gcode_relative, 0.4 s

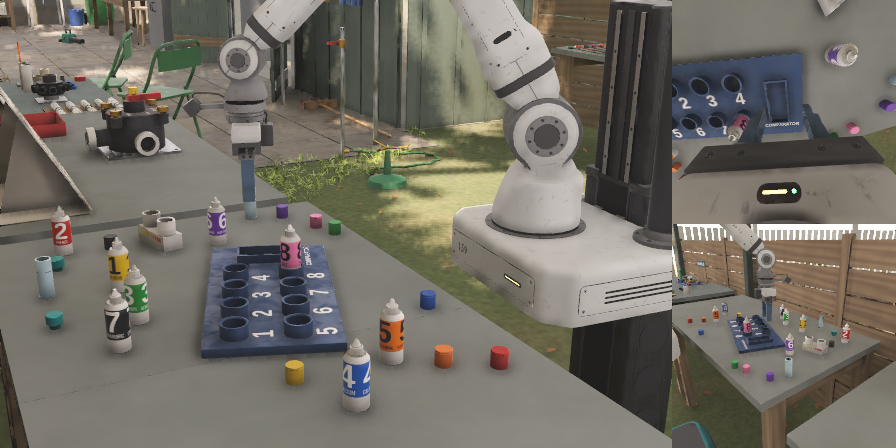R 496 -210 974, -1 1 -100, -26 -97 -1, 52. Base. Camera 856 1158 1383, -34 -89 -32, -93 36 -1

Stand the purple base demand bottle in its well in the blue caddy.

G91 G1 X23.0 Y-83.9 Z-9.8 A0.0 B0.0 C0.0 S52.4
